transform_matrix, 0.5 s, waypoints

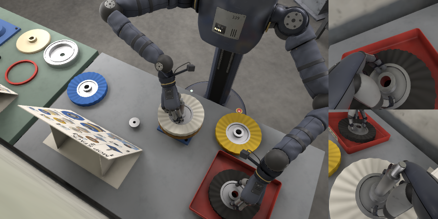R 478 -32 113, -13 26 -96, 90 44 0, 61, tips 15 9 125, 24 84 126, 6 85 126, -10 41 65, -21 40 58. L 663 303 37, 4 -28 -96, -99 -13 0, 60, tips 15 -9 124, 24 -84 126, 7 -84 126, -10 -41 65, -22 -39 58. Base. Camera 948 176 994, -44 -27 -86, -48 88 -3
right matrix: -0.417 0.900 -0.126 0.478 0.861 0.436 0.261 -0.032 0.290 0.000 -0.957 0.113; gripper: 0.061; thumb: 0.015 0.009 0.125; index: 0.024 0.084 0.126; middle: 0.006 0.085 0.126; ring: -0.010 0.041 0.065; little: -0.021 0.040 0.058
left matrix: 0.123 -0.992 0.038 0.663 -0.950 -0.129 -0.284 0.303 0.287 -0.001 -0.958 0.037; gripper: 0.060; thumb: 0.015 -0.009 0.124; index: 0.024 -0.084 0.126; middle: 0.007 -0.084 0.126; ring: -0.010 -0.041 0.065; little: -0.022 -0.039 0.058
base: 0.000 0.000 0.000

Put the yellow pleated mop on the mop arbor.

right matrix: -0.332 0.938 -0.100 0.478 0.897 0.347 0.273 -0.033 0.291 0.001 -0.957 0.175; gripper: 0.060; thumb: 0.015 0.010 0.125; middle: 0.006 0.084 0.125; ring: -0.010 0.040 0.065; little: -0.021 0.039 0.060
left matrix: 0.089 -0.996 0.024 0.661 -0.954 -0.092 -0.284 0.302 0.285 0.003 -0.959 0.056; thumb: 0.015 -0.010 0.124; middle: 0.006 -0.084 0.126; ring: -0.010 -0.041 0.066; little: -0.021 -0.039 0.060
